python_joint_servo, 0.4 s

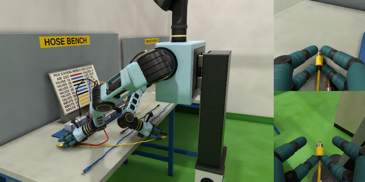R joints 63 3 -120 86 105 -102 -45, 166 -105 59, -61 -61 -50, -71 70 0, 40, tips 19 -28 131, 19 29 131, -19 10 132, -19 -9 132. L joints 62 -3 -124 43 18 -67 -143, 636 128 28, 79 43 -45, 48 -88 0, 4, tips 19 10 131, 19 -10 131, -19 -12 131, -19 12 131. Torso joints 834. Base. Camera -185 890 574, 43 -87 -25, -90 -43 -2
right.servo_j([1.091, 0.059, -2.089, 1.494, 1.837, -1.780, -0.793])
right.gripper.move(0.040)
right.move_thumb(0.019, -0.028, 0.131)
right.move_index(0.019, 0.029, 0.131)
right.move_middle(-0.019, 0.010, 0.132)
right.move_ring(-0.019, -0.009, 0.132)
left.servo_j([1.079, -0.049, -2.164, 0.746, 0.310, -1.166, -2.497])
left.gripper.move(0.004)
left.move_thumb(0.019, 0.010, 0.131)
left.move_index(0.019, -0.010, 0.131)
left.move_middle(-0.019, -0.012, 0.131)
left.move_ring(-0.019, 0.012, 0.131)
torso.move(0.834)
base.move(0.000, 0.000, 0.000)

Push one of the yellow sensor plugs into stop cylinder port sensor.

right.move_index(0.019, 0.028, 0.131)
right.move_middle(-0.019, -0.006, 0.124)
right.move_ring(-0.019, 0.007, 0.124)
left.servo_j([1.076, -0.050, -2.164, 0.741, 0.312, -1.163, -2.499])
left.gripper.move(0.006)
left.move_thumb(0.019, 0.011, 0.130)
left.move_index(0.019, -0.011, 0.131)
left.move_middle(-0.019, -0.010, 0.131)
left.move_ring(-0.019, 0.009, 0.130)
